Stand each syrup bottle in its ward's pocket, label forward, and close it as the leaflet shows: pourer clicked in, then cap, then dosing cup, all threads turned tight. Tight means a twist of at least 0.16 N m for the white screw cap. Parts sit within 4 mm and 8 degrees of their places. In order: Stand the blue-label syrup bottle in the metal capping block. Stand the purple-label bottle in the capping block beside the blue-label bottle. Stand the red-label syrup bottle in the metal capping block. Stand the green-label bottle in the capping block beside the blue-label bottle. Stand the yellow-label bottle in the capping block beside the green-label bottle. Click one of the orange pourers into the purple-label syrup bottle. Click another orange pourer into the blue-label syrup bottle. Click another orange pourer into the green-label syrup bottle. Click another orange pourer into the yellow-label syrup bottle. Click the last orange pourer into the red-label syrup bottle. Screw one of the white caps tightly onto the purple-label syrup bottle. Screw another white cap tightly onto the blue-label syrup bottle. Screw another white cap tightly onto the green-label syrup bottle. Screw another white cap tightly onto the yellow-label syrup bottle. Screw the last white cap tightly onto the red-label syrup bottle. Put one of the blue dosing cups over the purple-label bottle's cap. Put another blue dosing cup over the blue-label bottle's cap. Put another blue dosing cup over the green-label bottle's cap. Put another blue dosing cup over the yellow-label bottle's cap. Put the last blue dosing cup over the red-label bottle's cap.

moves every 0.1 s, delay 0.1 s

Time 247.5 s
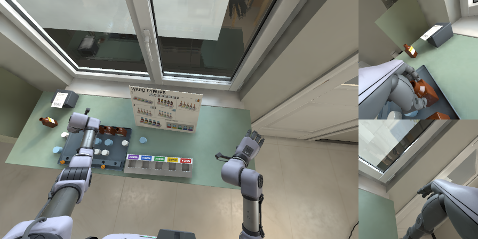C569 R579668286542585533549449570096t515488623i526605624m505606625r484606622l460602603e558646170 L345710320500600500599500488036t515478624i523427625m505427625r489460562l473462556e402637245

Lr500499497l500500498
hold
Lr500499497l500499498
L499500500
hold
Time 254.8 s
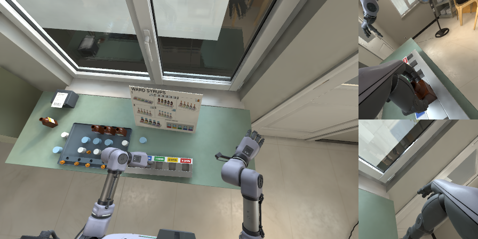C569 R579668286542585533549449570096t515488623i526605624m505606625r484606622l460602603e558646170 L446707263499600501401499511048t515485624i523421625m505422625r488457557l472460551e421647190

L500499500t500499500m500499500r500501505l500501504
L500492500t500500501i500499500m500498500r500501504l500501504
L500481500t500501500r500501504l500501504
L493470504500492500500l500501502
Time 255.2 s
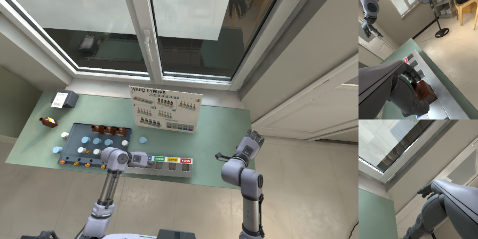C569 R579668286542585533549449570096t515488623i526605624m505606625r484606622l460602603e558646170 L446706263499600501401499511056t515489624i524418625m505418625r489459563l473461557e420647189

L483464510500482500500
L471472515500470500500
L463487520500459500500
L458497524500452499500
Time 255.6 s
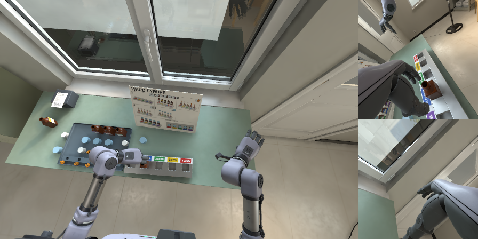C569 R579668286542585533549449570096t515488623i526605624m505606625r484606622l460602603e558646170 L440693266498600500401498486058t515490624i524417626m505417625r489459566l473462559e403640187

L457500525501452499500
L456500526501451500500
L457501525501451500500
L457501524502452500500
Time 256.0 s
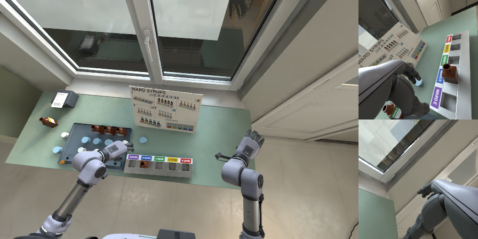C569 R579668286542585533549449570096t515488623i526605624m505606625r484606622l460602603e558646170 L422692277499600498433498425058t515490624i524417626m505417625r489459566l473462559e386627184

L457501524502452501500
L457501524501452502500
L456502525501450501500
L456501525501450501500
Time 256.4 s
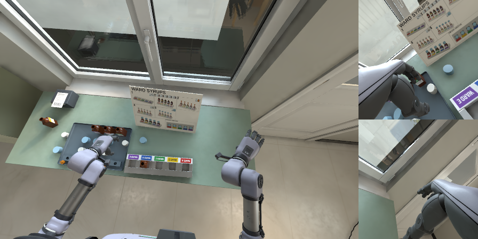C569 R579668286542585533549449570096t515488623i526605624m505606625r484606622l460602603e558646170 L404692287501600498497498400058t515490624i524417626m505417625r489459566l473462559e388629185

L456501525501452502500
L456501525500451502500
L456501525500451502500
L458500524500453502500
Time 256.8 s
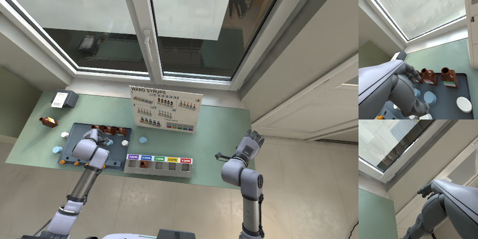C569 R579668286542585533549448570096t515488623i526605624m505606625r484606622l460602603e557646170 L386693298502600500564499423058t515490624i524417626m505417625r489459566l473462559e394638197

L460500523500455502500
L467500519499462501500
L476500514499472501500
L486501508499483501500
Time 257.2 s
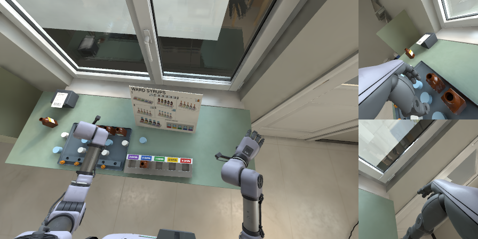C569 R579667286542585533549448570096t515488623i526605624m505606625r484606622l460602603e557646170 L369693307501600500597499475058t515490624i524417626m505417625r489459566l473462559e399642218

hold
L499501500500498501500
hold
L500500500
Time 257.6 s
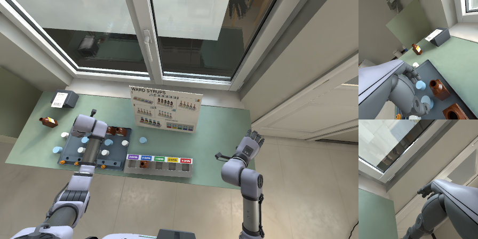C569 R579668286542585533549449570096t515488623i526605624m505606625r484606622l460602603e557646170 L366693309500600500599500490058t515490624i524417626m505417625r489459566l473462559e401643225

hold
hold
L498500509
L496502519500501500500
L495511523
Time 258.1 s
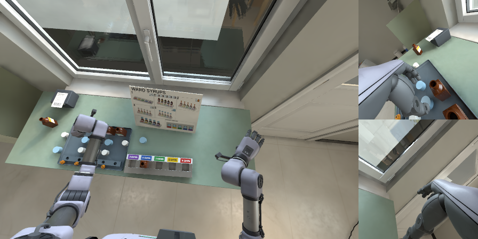C569 R579668286542585532549449570096t515488623i526605624m505606625r484606622l460602603e558646170 L365693310500600500600500490058t515490624i524417626m505417625r489459566l473462559e402643226

L495521519
L498529510
L500531503
L500527500
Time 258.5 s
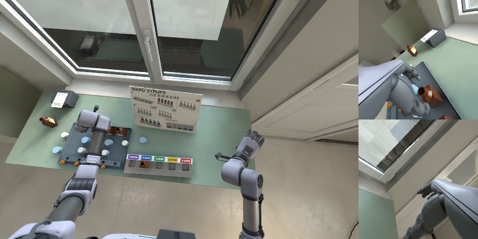C569 R579668286542585533549448570096t515488623i526605624m505606625r484606622l460602603e557646170 L364701318500600500599500489058t515490624i524417626m505417625r489459566l473462559e407643235

L500519500
L500509500
L500503499
hold
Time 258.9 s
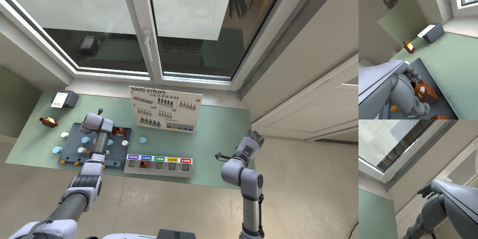C569 R579668286542585533549448570096t515488623i526605624m505606625r484606622l460602603e557646170 L364709318500600500599500489058t515490624i524417626m505417625r489459566l473462559e410643238

hold
Lt500497500i500502500m500502500
Lt500494500i500505500m500505500
Lt500490500i499508500m500508500
Lt500489500i499510500m500510500
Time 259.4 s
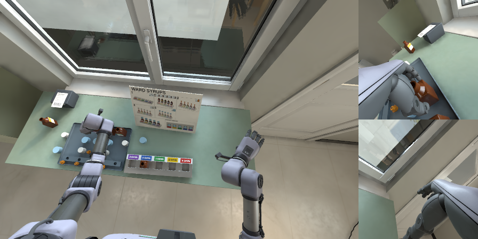C569 R579668286542585533549449570096t515488623i526605624m505606625r484606622l460602603e558646170 L364709318500600500599500489054t515488624i524419626m505419625r489459566l473462559e409643237

Lt500489500i499511500m500511500
Lt500498500i500502500m500501500
Lt501489498i500505499m500504498r500500498l500500498
Lt502477494i499509497m500508496r500500497
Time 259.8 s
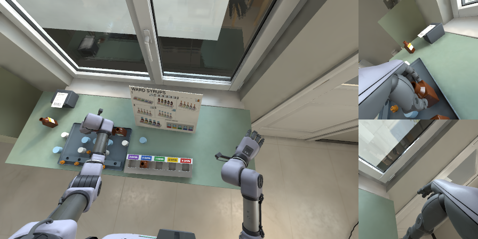C569 R579668286542585533549449570096t515488623i526605624m505606625r484606622l460602603e558646170 L364709318500600500599500489039t515481625i523427626m505426626r489459566l473462559e409643237

Lt502473492i499513496m500512495l500500497
Lt502472492i499516496m500514496r500500497
Lr500500497l500500498
Ll500500498
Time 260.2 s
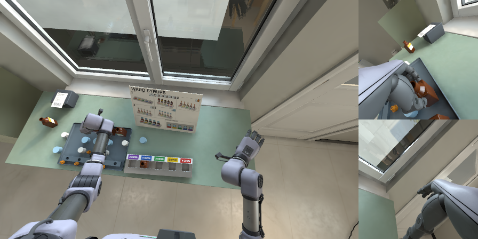C569 R579668286542585533549449570096t515488623i526605624m505606625r484606622l460602603e558646170 L364709318500600500599500489036t515478624i523427625m505427625r489459562l473462556e409643237

L500500500m500514496r500500497l500500498
L500498500
L500489500t503472492r500499497l500499498
L500476500
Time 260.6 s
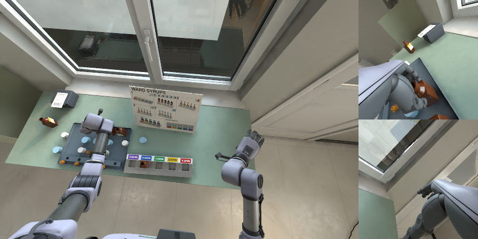C569 R579668286542585533549449570096t515488623i526605624m505606625r484606622l460602603e558646170 L364708318500600500599500489036t514479624i523428625m505427625r488459559l473462554e409643237

L499460500
L500446500499502500500r500499499l500499498
L505438497499508500500
L511440493500517500500
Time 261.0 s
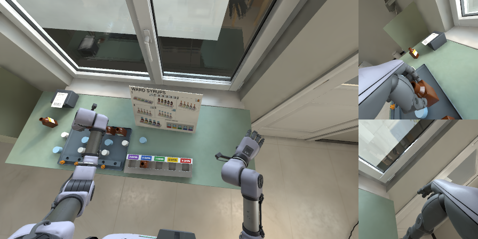C569 R579668286542585533549449570096t515488623i526605624m505606625r484606622l460602603e558646170 L364690318500600500599500487036t514479624i523428625m505427625r488458557l472461552e404642234

L520462485500531500500
L528489480499542499500
L533505477499548499500
L533509478500549499500
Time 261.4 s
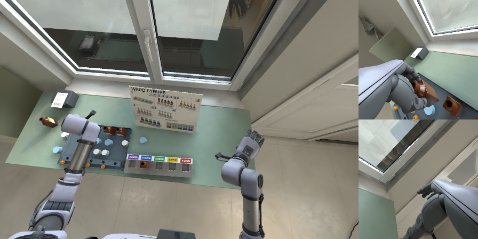C569 R579668286542585532549449570096t515488623i526605624m505606625r484606622l460602603e558646170 L374677311499600500582500442036t514479624i523428625m505427625r488458556l472461551e391638218

L533510479500550499500
L533510478500550499500t504472492i499514497r500499499l500499500
L533511478500549499500
L533511478500549498500
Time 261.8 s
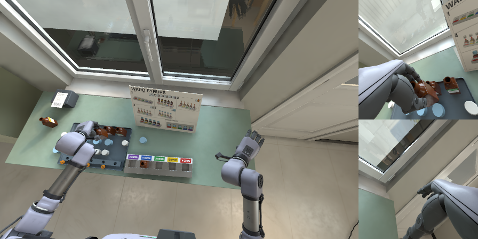C569 R579668286542585533549449570096t515488623i526605624m505606625r484606622l460602603e558646170 L387682302499600500524500403036t515479624i523428625m505427625r488457556l472460551e378625200

L534510478500550498500
L532510479500548499500
L532510479500548499500
L532510479500548499500
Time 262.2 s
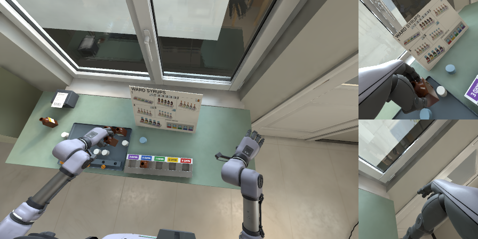C569 R579668286542585533549449570096t515488623i526605624m505606625r484606622l460602603e558646170 L401687293499600500454499411036t515479624i523428625m505428625r488457555l472460551e370614197

L532510479500549499500
L534510479499549498500
L533509480499547498500
L530508481499544499500
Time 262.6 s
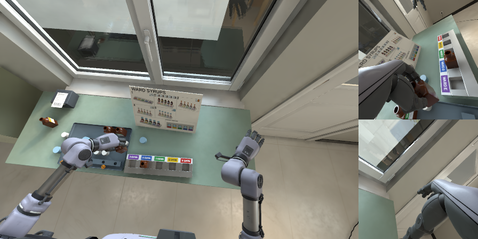C569 R579668286542585532549448570096t515488623i526605624m505606625r484606622l460602603e557646170 L415691283499600500408499462036t515479624i523428625m505428625r488457555l472460551e372618201

L523506486499534499500
L516505490499524499500
L508503495499513500500
L502501498499505500500
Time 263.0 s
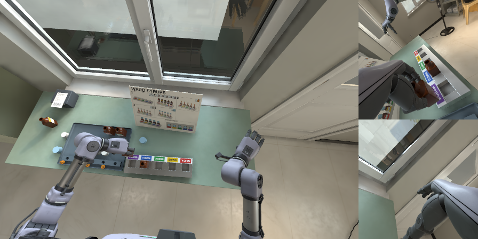C569 R579667286542585533549448570096t515488623i526605624m505606625r484606622l460602603e557646170 L424694278500600500400500506036t515479624i523428625m505428625r488457555l472460551e385632204

hold
hold
hold
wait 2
L502502491
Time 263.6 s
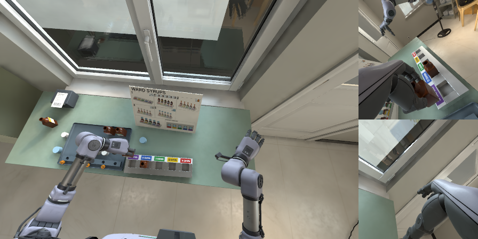C569 R579668286542585533549449570096t515488623i526605624m505606625r484606622l460602603e558646170 L424694277500600499400500508036t515479624i523428625m505428625r488457555l472460551e386634205

L504504482500501501500
L504505474
L504506472501501501500
L503509478
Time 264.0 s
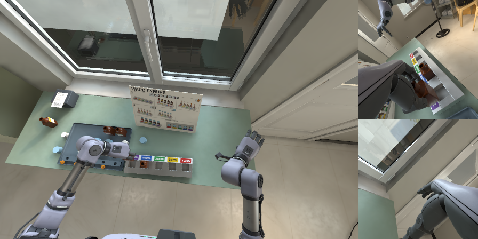C569 R579668286542585533549449570096t515488623i526605624m505606625r484606622l460602603e558646170 L425695271499600499400499509036t515479624i523428625m505428625r488457555l472460551e386632199

L503511487500501500500
L501509495
L500505499
L499505500
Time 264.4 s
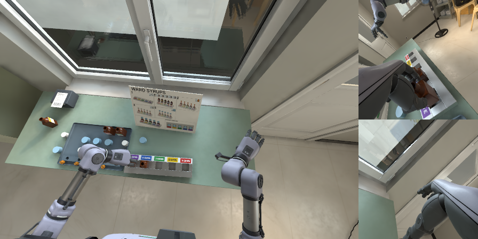C569 R579667286542585533549448570096t515488623i526605624m505606625r484606622l460602603e557646170 L426699264499600500400499510036t515479624i523428625m505428625r488457555l472460551e387632194

L500507500
hold
hold
hold
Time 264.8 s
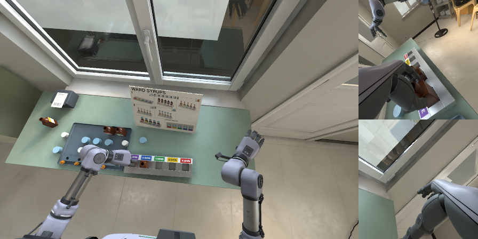C569 R579668286542585533549449570096t515488623i526605624m505606625r484606622l460602603e557646170 L426702264499600500400499510036t516479624i523428625m505428625r488457555l472460551e389634193

L500505501
L500510501
L501511500
L500509500
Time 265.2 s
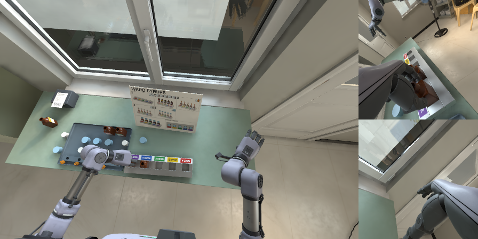C569 R579668286542585533549449570096t515488623i526605624m505606625r484606622l460602603e558646170 L426704264499600500400499510036t516479624i523428625m505428625r488457555l472460551e391635194

L500507500500500501500
L500504500
L500502500
Lt502471491m500512496
